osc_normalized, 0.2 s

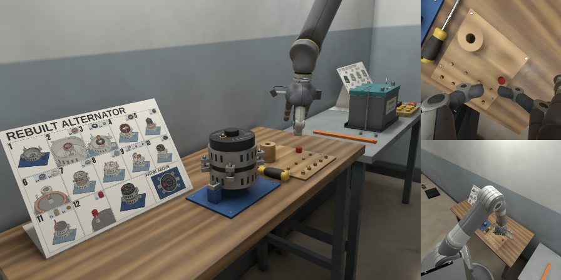R 236 -449 89, 6 -6 -100, -54 -84 2, 25, tips 0 -26 158, 30 124 157, 0 23 160, -30 125 157. Base. Camera 900 428 433, -34 -88 -31, -92 38 -7

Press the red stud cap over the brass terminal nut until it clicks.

[-0.074, -0.055, -0.070, 0.036, 0.036, 0.070, 0.67, 0.000, 0.000, 0.000, 0.000, 0.000, 0.000, 0.000, 0.000, 0.000, 0.000, 0.000, 0.000, 0.000, 0.000, 0.000]
